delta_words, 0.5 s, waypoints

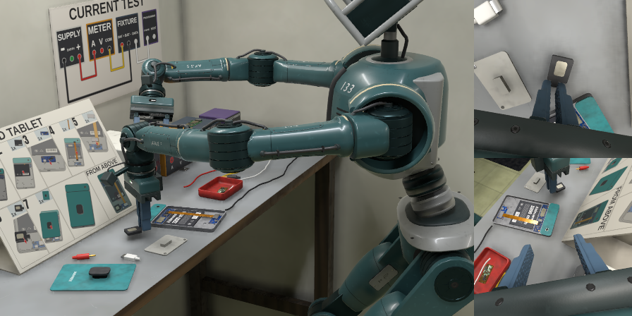R -235 552 1772, 1 69 -72, -98 -14 -14, 60. L -230 675 1531, 0 100 0, -47 0 88, 9. Base. Camera 704, -1 32 95, 100 3 0

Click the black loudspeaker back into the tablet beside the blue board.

R right 0 L right 51 up 20 away 20 ccw 15 close 9
